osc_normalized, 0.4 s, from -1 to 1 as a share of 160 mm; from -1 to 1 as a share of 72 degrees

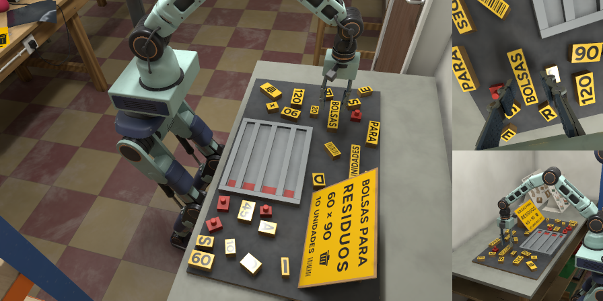R 589 74 86, -1 0 -100, -100 3 1, 48. Base. Camera 558 -835 869, -24 61 -75, 96 28 -8

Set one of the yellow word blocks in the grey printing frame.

[0.052, 0.044, -0.023, -0.005, 0.002, 0.021, 0.30, 0.000, 0.000, 0.000]
